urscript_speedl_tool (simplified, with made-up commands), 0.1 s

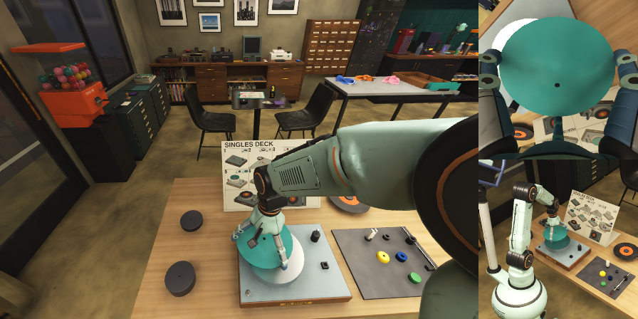R 75 549 314, -1 100 1, -49 -1 87, 142, tips 0 -92 140, 79 45 141, -79 45 141. Base. Camera 681, 0 61 79, 100 0 0

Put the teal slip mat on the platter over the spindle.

speedl(in_tool([-0.053, -0.083, 0.040, 0.00, 0.00, 0.00]), a=5)
rq_move(0)
set_thumb([0.000, 0.000, 0.000])
set_index([0.000, 0.000, 0.000])
set_middle([0.000, 0.000, 0.000])
set_base([0.000, 0.000, 0.00])
